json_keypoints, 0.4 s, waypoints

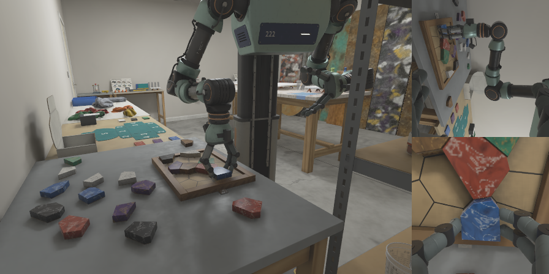R 284 -310 42, 0 0 -100, -32 95 0, 43, tips 0 -31 145, 12 29 146, -12 30 146. L 202 29 252, 0 -99 -15, -4 -15 99, 126, tips 0 75 145, 12 -74 147, -12 -74 147. Base. Camera 908 -503 328, -94 23 -27, 25 97 -3
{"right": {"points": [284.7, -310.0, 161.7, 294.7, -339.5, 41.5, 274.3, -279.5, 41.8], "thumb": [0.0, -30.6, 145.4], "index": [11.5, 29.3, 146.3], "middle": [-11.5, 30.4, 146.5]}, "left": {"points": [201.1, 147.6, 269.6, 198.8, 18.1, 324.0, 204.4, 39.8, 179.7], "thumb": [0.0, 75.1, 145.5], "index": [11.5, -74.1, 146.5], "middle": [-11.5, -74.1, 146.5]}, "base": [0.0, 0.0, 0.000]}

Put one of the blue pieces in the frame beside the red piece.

{"right": {"points": [284.8, -309.3, 152.9, 292.4, -331.8, 32.8, 276.8, -285.8, 33.0], "thumb": [0.0, -28.6, 144.9], "index": [11.5, 26.8, 145.8], "middle": [-11.5, 27.9, 146.0]}, "left": {"points": [200.9, 147.5, 269.7, 198.6, 18.0, 324.1, 204.3, 39.7, 179.7]}}
